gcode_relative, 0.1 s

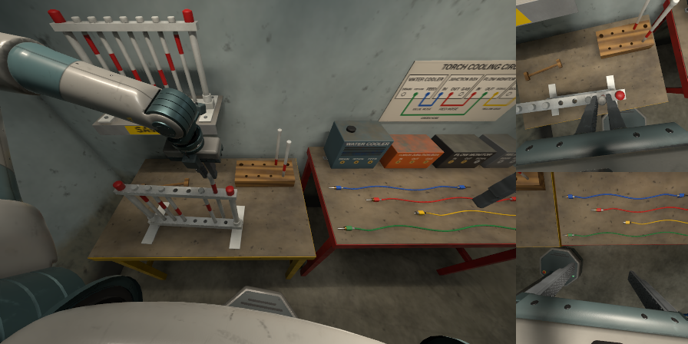R 411 -537 481, 0 0 -100, 0 -100 0, 128. L 457 217 401, 25 3 -97, 10 -100 0, 20. Base. Camera 131 10 826, 64 10 -76, 15 -99 0

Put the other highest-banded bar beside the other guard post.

T2 G91 G1 X0.4 Y0.1 Z-7.3 A0.0 B0.0 C0.0 S0.4
